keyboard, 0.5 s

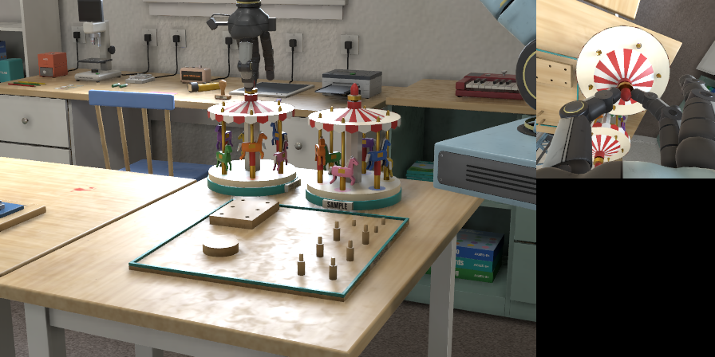R -46 309 2073, 1 100 5, 19 -5 98, 15, tips 0 -20 175, 30 96 176, 0 19 178, -30 94 176. Base. Camera 575, 0 26 97, 100 1 0

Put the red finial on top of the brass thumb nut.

> z17 thumb 0 -9 2 index 0 24 -15 middle 0 9 0 ring 0 28 -17
